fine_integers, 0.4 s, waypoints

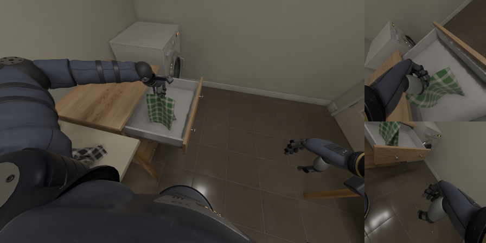R 365 -307 953, 0 0 -100, 86 51 0, 40, tips 14 19 124, 21 74 125, 4 75 125, -12 75 122, -28 77 109. L 562 289 893, -10 0 -100, -99 -6 10, 0, tips 17 -46 121, 23 -61 126, 4 -60 125, -13 -55 122, -28 -56 110. Base. Head 18 55. Camera 119 22 1371, 55 18 -82, 31 -95 0
36522,-30748,95263,15540,27281,-30,4029,1449,1908,12414,2114,7415,12527,394,7459,12513,-1247,7457,12175,-2773,7689,10938,56228,28909,89330,22322,-21104,-1127,0,1721,-4604,12117,2320,-6065,12559,373,-5976,12508,-1266,-5488,12203,-2761,-5586,10956,0,0,0,3140,9595

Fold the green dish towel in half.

36507,-30747,95265,15539,27282,-28,4015,1459,1885,12415,2111,7370,12524,397,7464,12509,-1244,7411,12171,-2768,7656,10938,57181,29091,88480,22335,-21104,-1112,0,2003,-7476,10398,1994,-3940,11601,464,-4913,12015,-1204,-5452,12202,-2756,-5582,10957,25,0,4,3125,9595
